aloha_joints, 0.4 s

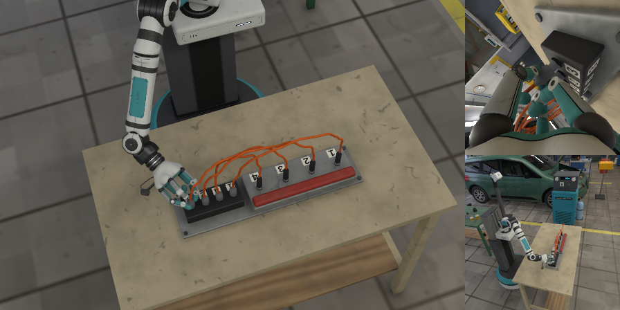R joints 33 55 84 -92 -54 -38, 754 -213 889, 75 48 -47, -50 86 8, 13, tips 0 -19 150, -20 7 93, 5 11 142, -7 10 143, -26 -9 108. Torso joints 654. Base. Camera 1724 -279 2618, -53 11 -84, 28 96 -4
[0.581, 0.967, 1.467, -1.604, -0.941, -0.661, 0.08, 0.000, -0.019, 0.150, -0.020, 0.007, 0.093, 0.005, 0.011, 0.142, -0.007, 0.010, 0.143, -0.026, -0.009, 0.108, 0.654, 0.000, 0.000, 0.000]

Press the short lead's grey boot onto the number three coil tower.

[0.581, 0.976, 1.460, -1.600, -0.940, -0.666, 0.00, 0.000, 0.008, 0.133, -0.020, 0.007, 0.093, -0.003, -0.002, 0.132, 0.003, -0.003, 0.133, -0.026, -0.008, 0.108, 0.654, 0.000, 0.000, 0.000]
